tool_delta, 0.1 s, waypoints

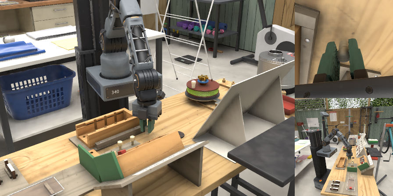R -10 590 1042, 0 100 -1, 93 0 -37, 17. Base. Camera 630, -1 41 91, 100 2 0

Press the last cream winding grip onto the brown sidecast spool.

R567522461501500500483 B500500500
